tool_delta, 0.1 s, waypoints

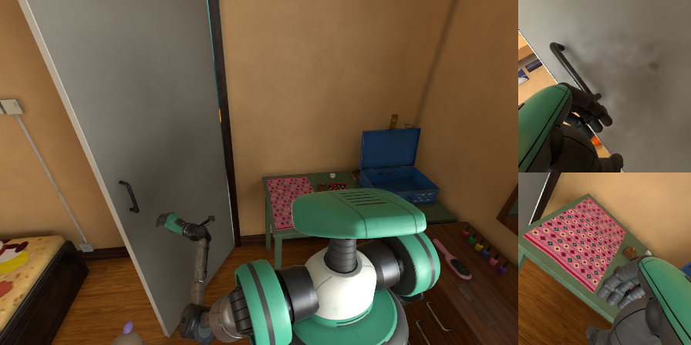R 327 814 874, -3 100 9, -21 -10 97, 34, tips 15 22 124, 21 72 125, 4 72 125, -12 72 122, -28 75 109. L -432 825 859, -69 64 32, 57 77 -31, 35, tips 15 -22 124, 21 -72 126, 4 -72 125, -12 -72 122, -27 -75 109. Base. Camera 1080, -1 54 84, 100 3 0

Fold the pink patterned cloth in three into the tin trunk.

R521507492499501494501t500500500i500500500l500500500 L501542431479514523501t500501500i500500500m500500500r500500500l500500500 B500500500
